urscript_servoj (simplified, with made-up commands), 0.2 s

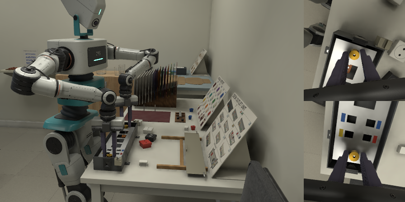R joints 69 74 -90 119 -105 75 -57, 359 -338 56, 0 1 -100, 97 23 0, 30. L joints 88 14 -112 118 77 -71 55, 292 19 57, 0 0 -100, 78 62 0, 30. Torso joints 391. Base. Camera 822 -1288 579, -27 93 -26, 96 28 1
right: servoj([1.1981, 1.2989, -1.5715, 2.0718, -1.8360, 1.3011, -0.9957])
right: rq_move(196)
left: servoj([1.5285, 0.2377, -1.9516, 2.0547, 1.3448, -1.2457, 0.9591])
left: rq_move(195)
set_torso([0.391])
set_base([0.000, 0.000, 0.0000])

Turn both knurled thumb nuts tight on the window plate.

right: servoj([1.1981, 1.2997, -1.5736, 2.0773, -1.8444, 1.2997, -1.4597])
left: servoj([1.4790, 0.2553, -1.9098, 2.0548, 1.3162, -1.2955, 1.4183])
set_base([0.000, 0.000, -0.0001])
